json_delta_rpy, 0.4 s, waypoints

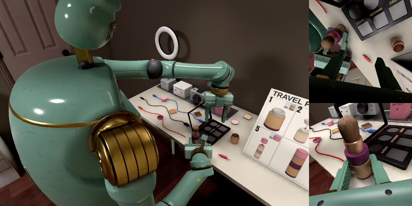R 446 15 27, 52 81 -27, 84 -54 0, 37. L 524 -17 138, -18 -12 -98, 84 -54 -9, 60. Base. Camera 7 -514 704, 35 75 -56, 87 -48 -9

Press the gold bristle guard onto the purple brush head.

{"right": {"position": {"x": 0.0, "y": 0.0, "z": -0.9}, "rotation": {"roll": -0.1, "pitch": 0.1, "yaw": 0.0}, "grip": 0.00}, "left": {"position": {"x": 39.6, "y": -20.0, "z": -7.0}, "rotation": {"roll": -9.2, "pitch": 2.1, "yaw": 38.7}}, "base": {"forward": 0.2, "left": -0.1, "turn_left": 0.0}}
